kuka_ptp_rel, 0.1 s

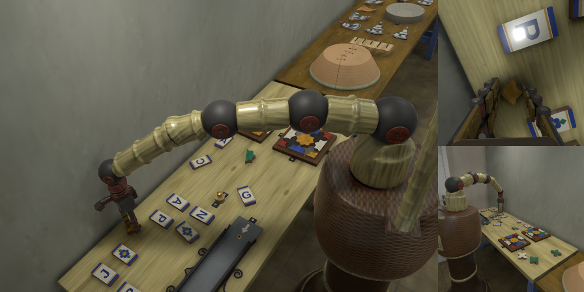R joints -13 79 4 40 0 57 140, 829 185 871, -1 0 -100, -80 60 1, 39. Torso joints 391. Base. Camera 208 858 1963, 26 -70 -67, -96 -28 -8

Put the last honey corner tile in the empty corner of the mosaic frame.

PTP_REL {A1 0.03, A2 -1.46, A3 0.37, A4 1.18, A5 0.00, A6 -0.10, A7 -0.03}
GRIP(33.6)
